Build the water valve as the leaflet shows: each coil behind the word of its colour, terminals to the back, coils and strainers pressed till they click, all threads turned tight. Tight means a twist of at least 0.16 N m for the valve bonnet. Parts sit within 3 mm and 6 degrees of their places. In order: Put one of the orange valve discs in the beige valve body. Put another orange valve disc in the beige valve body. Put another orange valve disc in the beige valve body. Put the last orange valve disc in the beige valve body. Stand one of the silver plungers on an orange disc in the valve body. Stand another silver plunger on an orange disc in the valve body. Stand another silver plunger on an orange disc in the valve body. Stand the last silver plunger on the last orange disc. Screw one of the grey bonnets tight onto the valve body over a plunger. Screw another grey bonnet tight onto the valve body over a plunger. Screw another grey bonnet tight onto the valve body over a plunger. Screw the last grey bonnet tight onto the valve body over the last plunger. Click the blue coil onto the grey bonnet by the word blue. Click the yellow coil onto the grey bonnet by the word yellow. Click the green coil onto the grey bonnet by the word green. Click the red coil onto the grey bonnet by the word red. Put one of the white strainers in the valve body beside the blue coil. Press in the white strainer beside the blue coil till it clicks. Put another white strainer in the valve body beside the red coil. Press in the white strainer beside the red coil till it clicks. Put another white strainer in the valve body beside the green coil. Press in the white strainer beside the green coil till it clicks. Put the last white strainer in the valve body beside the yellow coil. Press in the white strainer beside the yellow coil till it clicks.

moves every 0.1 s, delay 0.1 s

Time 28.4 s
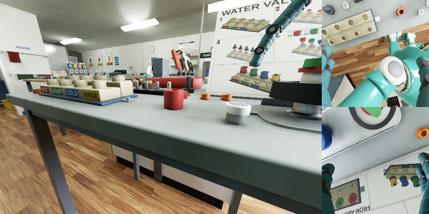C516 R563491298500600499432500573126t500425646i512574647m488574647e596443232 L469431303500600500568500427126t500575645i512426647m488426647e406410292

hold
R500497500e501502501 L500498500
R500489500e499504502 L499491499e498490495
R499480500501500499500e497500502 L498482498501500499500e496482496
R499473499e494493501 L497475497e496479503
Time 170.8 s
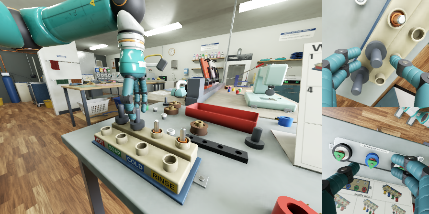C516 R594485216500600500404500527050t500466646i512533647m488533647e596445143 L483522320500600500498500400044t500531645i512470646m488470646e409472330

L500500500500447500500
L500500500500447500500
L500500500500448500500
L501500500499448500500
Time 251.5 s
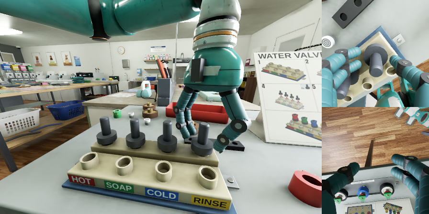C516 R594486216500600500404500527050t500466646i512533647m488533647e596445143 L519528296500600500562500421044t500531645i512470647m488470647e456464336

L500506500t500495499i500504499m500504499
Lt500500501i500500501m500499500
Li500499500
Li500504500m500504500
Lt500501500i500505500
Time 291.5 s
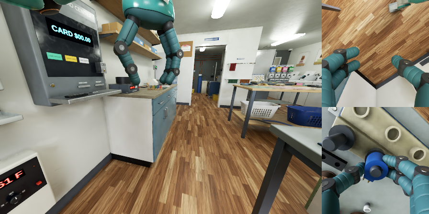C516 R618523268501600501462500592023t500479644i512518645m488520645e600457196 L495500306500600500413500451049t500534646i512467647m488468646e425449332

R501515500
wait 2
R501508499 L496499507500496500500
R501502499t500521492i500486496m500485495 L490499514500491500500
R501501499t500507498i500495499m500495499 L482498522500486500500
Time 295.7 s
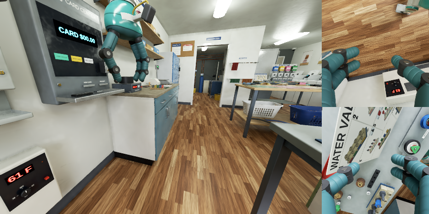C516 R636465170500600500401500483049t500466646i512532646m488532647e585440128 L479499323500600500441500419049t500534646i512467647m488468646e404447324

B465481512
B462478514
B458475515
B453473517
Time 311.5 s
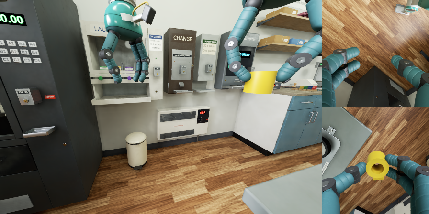C516 R538498292500600500418500557027t500479645i512522646m488522647e567428224 L479499323500600500441500419049t500534646i512467647m488468646e404448322

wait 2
B500501499
B500503496
B500505493
B500507490
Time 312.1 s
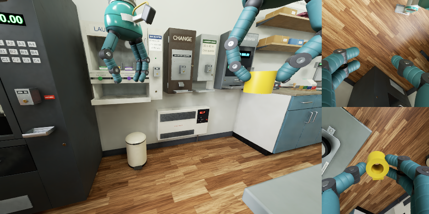C516 R538498292500600500418500557027t500479645i512522646m488522647e567428224 L479499323500600500441500419049t500534646i512467647m488468646e404448323

B501508488
B501510485
B500512482
B500514480
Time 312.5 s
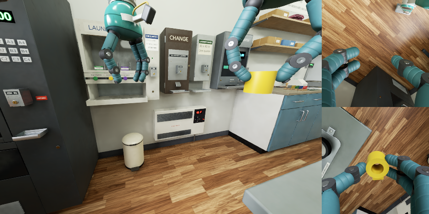C516 R538498292500600500418500557027t500479645i512522646m488522647e567428224 L479499323500600500441500419049t500534646i512467647m488468646e404448323

B501516478
B501518474
B501519471
R500500501 B501521470
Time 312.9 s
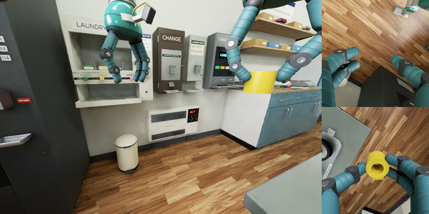C516 R538498292500600500418500557027t500479645i512522646m488522647e567428224 L479499323500600500441500419049t500534646i512467647m488468646e404448323

B502523468
B502524465
B502525463
B501527460
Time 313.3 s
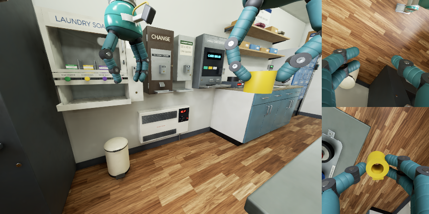C516 R538498292500600500418500557027t500479645i512522646m488522647e567428224 L479499323500600500441500419049t500534646i512467647m488468646e404448323

B502529459
B502530457
B502531455
B502532452
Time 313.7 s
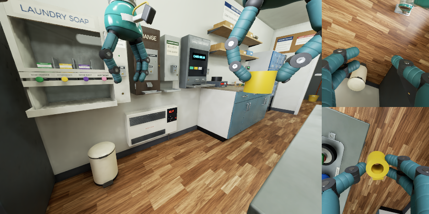C516 R538498292500600500418500557027t500479645i512522646m488522647e567428224 L479499323500600500441500419049t500534646i512467647m488468646e404448323

B503533452
B503534451
B503536448
B502536447
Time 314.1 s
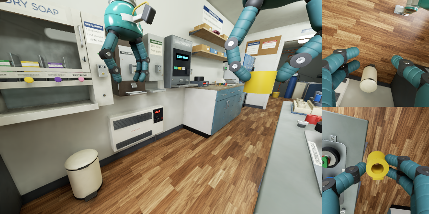C516 R538498292500600500418500557027t500479645i512522646m488522647e566428224 L479499323500600500441500419049t500534646i512467647m488468646e405448326

B503537446
B503538445
B503539444
B503539443
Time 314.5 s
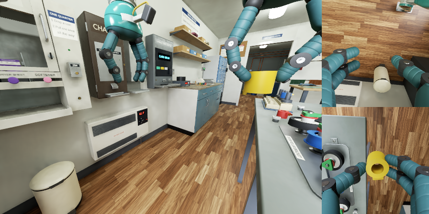C516 R538498292500600501418500557027t500479645i512522646m488522647e567428224 L479499323500600500441500419049t500534646i512467647m488468646e404448323

B503539443
B503540442
B504540441
B504541440
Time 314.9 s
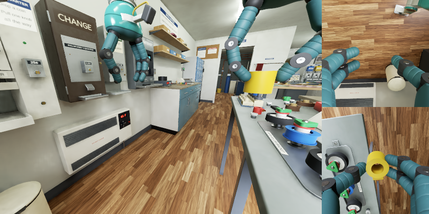C516 R538498292500600500418500557027t500479645i512522646m488522647e567428224 L479499323500600500441500419049t500534646i512467647m488468646e404448323

R500500501499500500500 B503541441
B503541441
B503540442
B504540442
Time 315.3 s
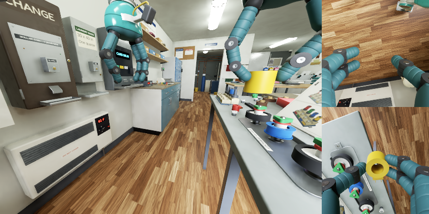C516 R538498292500600500418500557027t500479645i512522646m488522647e567428224 L479499323500600500441500419049t500534646i512467647m488468646e404448322

B504540442
B503540442
B503539442
B503539443
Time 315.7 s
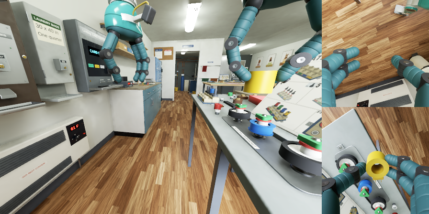C516 R538498292500600500418500557027t500479645i512522646m488522647e567428224 L479499323500600500441500419049t500534646i512467647m488468646e404448322

B503538444
B503537446
B503537447
B503537447
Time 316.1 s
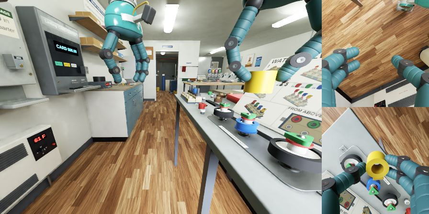C516 R538498292500600500418500557027t500479645i512522646m488522647e567428224 L479499323500600500441500419049t500534646i512467647m488468646e404448322

B503535449
B502533451
B502533452
B502532454
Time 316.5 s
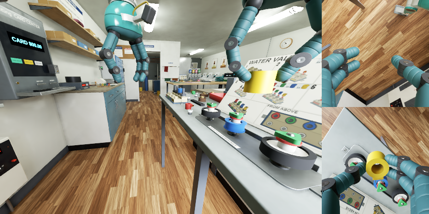C516 R538498292500600500418500557027t500479645i512522646m488522647e566428224 L479499323500600500441500419049t500534646i512467647m488468646e405448325

B502531456
B502529458
B502528460
B502526461
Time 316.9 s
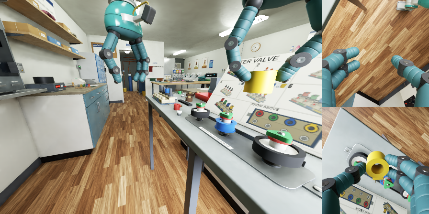C516 R538498292500600500418500557027t500479645i512522646m488522647e567428224 L479499323500600500441500419049t500534646i512467647m488468646e405448325

B502525463
B501523466
B501522469
B501520471
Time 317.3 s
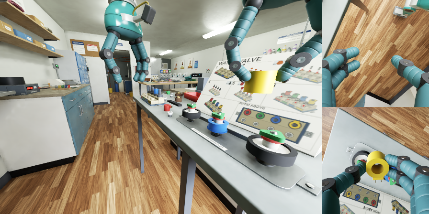C516 R538498292500600500418500557027t500479645i512522646m488522647e567428224 L479499323500600500441500419049t500534646i512467647m488468646e404448322

B501518473
B501517476
B501515479
B501513481
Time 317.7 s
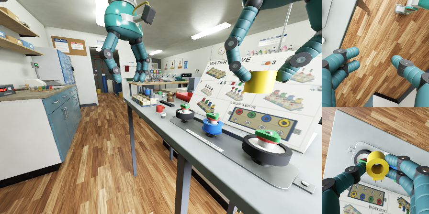C516 R538498292500600500418500557027t500479645i512522646m488522647e567428224 L479499323500600500441500419049t500534646i512467647m488468646e404448322

B500511484
B500509486
B500507489
B500506492
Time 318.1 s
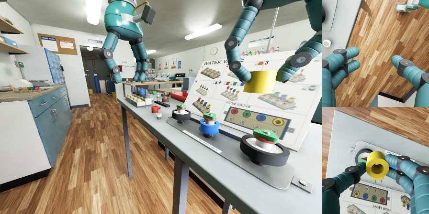C516 R538498292500600500418500557027t500479645i512522646m488522647e567428224 L479499323500600500441500419049t500534646i512467647m488468646e404448323

B500504495
hold
B500501499
B500502499
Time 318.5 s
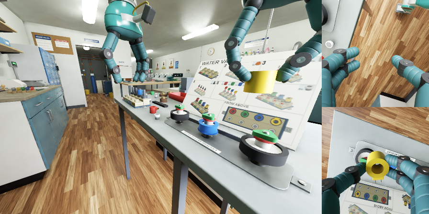C516 R538498292500600500418500557027t500479645i512522646m488522647e567428224 L479500323500600500441500419049t500534646i512467647m488468646e404448322

B500504499
B501506498
B501509498
B500511497
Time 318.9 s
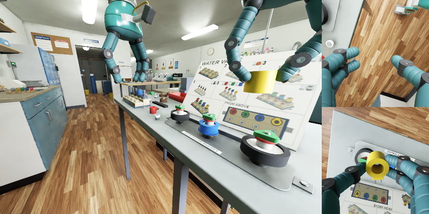C516 R538498292500600500418500557027t500479645i512522646m488522647e567428225 L479499323500600500441500419049t500534646i512467647m488468646e404448323

B500512497
B500514496
B500516496
B501517495
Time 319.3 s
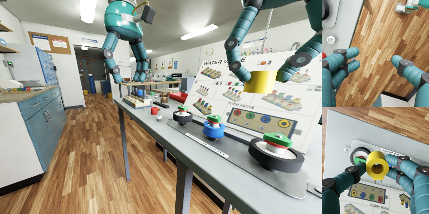C516 R538498292500600500418500557027t500479645i512522646m488522647e566428225 L479499323500600500441500419049t500534646i512467647m488468646e403448323

B501519494
B501521494
B500523494
B500524494
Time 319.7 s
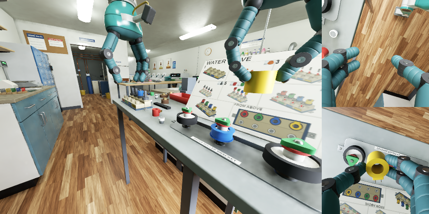C516 R538498292500600500418500557027t500479645i512522646m488522647e566428225 L479499323500600500441500419049t500534646i512467647m488468646e403448324

B501526493
B501527492
B501529492
B501530492
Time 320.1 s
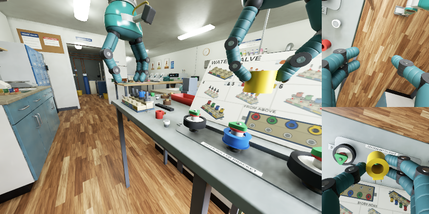C516 R538498292500600500418500557027t500479645i512522646m488522647e567428224 L479499323500600500441500419049t500534646i512467647m488468646e404448323

B501532491
B501533490
B501534490
B501534491
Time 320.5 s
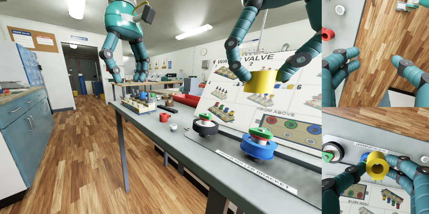C516 R538498292500600500418500557027t500479645i512522646m488522647e567428224 L479499323500600500441500419049t500534646i512467647m488468646e404448323

B501536490
B501537490
B501537490
B501538490
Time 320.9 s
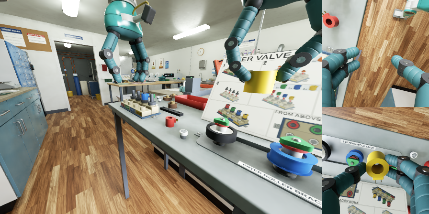C516 R538498292500600500418500557027t500479645i512522646m488522647e567428224 L479499323500600500441500419049t500534646i512467647m488468646e404448323

B502539489
B502540489
B501540489
B501540489
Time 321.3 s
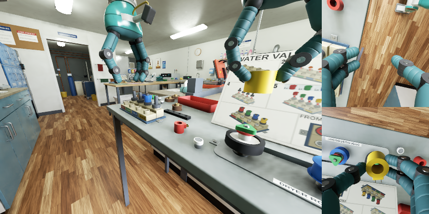C516 R538498292500600500418500557027t500479645i512522646m488522647e567428224 L479499323500600500441500419049t500534646i512467647m488468646e404448323

B501540488
B501540488
B502541489
B502541489
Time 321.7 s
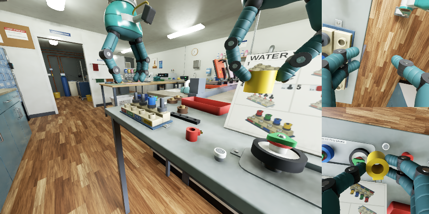C516 R538498292500600500418500557027t500479645i512522646m488522647e566428226 L479499323500600500441500419049t500534646i512467647m488468646e403448324

R500500501 B501541489
B501540489
B501540489
B501540489
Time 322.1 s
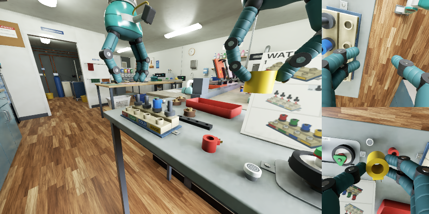C516 R538498292500600500418500557027t500479645i512522646m488522647e567428224 L479499323500600500441500419049t500534646i512467647m488468646e404448322

B501539489
B502538489
B502538489
B501536490
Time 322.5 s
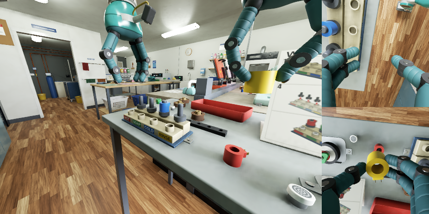C516 R538498292500600500418500557027t500479645i512522646m488522647e567428224 L479499323500600500441500419049t500534646i512467647m488468646e404448322

B501535490
B501535490
B501534491
B501533491
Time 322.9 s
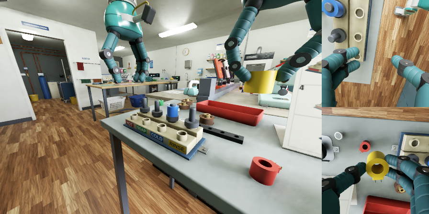C516 R538498292500600500418500557027t500479645i512522646m488522647e567428225 L479499323500600500441500419049t500534646i512467647m488468646e404448323

B501532491
B501530492
B501529492
B501528492
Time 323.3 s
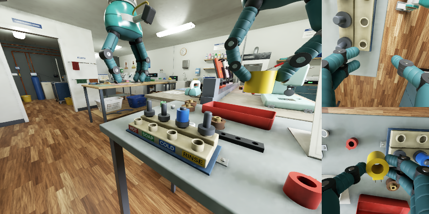C516 R538498292500600500418500557027t500479645i512522646m488522647e567428224 L479499323500600500441500419049t500534646i512467647m488468646e404448322

B501527492
B500524493
B500523494
B501521495
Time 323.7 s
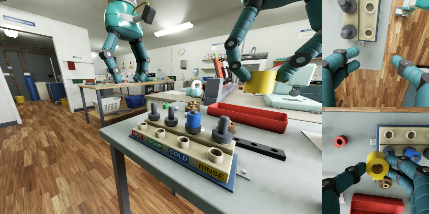C516 R538498292500600500418500557027t500479645i512522646m488522647e567428224 L479500323500600500441500419049t500534646i512467647m488468646e404448322

B501519495
B500518495
B500516495
B501514496
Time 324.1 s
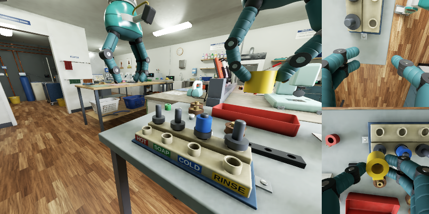C516 R538498292500600500418500557027t500479645i512522646m488522647e567428224 L479499323500600500441500419049t500534646i512467647m488468646e404448322

B501512497
B500511497
B500509497
B500506498
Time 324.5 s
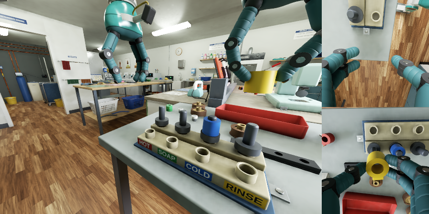C516 R538498292500600500418500557027t500479645i512522646m488522647e567428224 L479499323500600500441500419049t500534646i512467647m488468646e404448322

B500504499
hold
hold
hold
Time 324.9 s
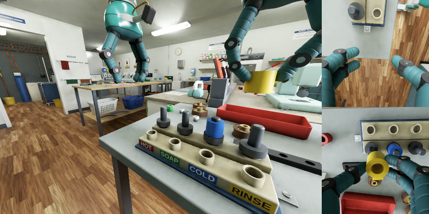C516 R538498292500600500418500557027t500479645i512522646m488522647e567428224 L479499323500600500441500419049t500534646i512467647m488468646e404448322

R502505499 L503503507500495500500
R505512499500501500500 L508507516500489500500
R508518500500502500500 L513511526500484500500
R510520500 L516514533500482500500
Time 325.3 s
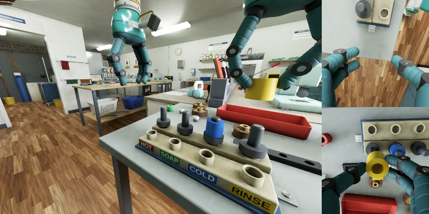C516 R539501292500600500418500557027t500479645i512522646m488522647e568429225 L481501327500600500450500413049t500534646i512467647m488468646e406448324

R508517499500501500500 L521518543500480500500
R504511499500501500500 L525521550500479500500
R502505499 L526522554500479500500
L526523554501480500500e536515515
